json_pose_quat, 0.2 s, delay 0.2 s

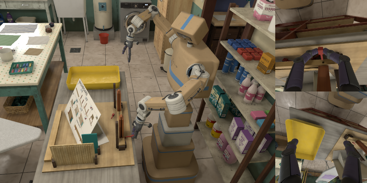R 422 -297 298, 19 6 -98, -26 97 1, 126, tips 0 -74 146, 0 74 147. L 422 347 56, 24 -5 -97, 8 100 -3, 9, tips 0 12 145, 0 -14 146. Base. Camera 558 1317 1173, -12 -79 -61, -99 12 4
{"right": {"position": [0.422, -0.297, 0.298], "rotation": [0.099, -0.130, 0.986, 0.016], "gripper": 0.126, "thumb": [0.000, -0.074, 0.146], "index": [0.000, 0.074, 0.147]}, "left": {"position": [0.422, 0.347, 0.056], "rotation": [0.122, 0.037, 0.992, -0.019], "gripper": 0.009, "thumb": [0.000, 0.012, 0.145], "index": [0.000, -0.014, 0.146]}, "base": [0.000, 0.000, 0.000]}

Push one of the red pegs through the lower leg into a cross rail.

{"right": {"position": [0.422, -0.298, 0.298]}, "left": {"position": [0.423, 0.351, 0.057], "rotation": [0.123, 0.044, 0.991, -0.019], "gripper": 0.000, "thumb": [0.000, -0.002, 0.139], "index": [0.000, 0.007, 0.137]}}
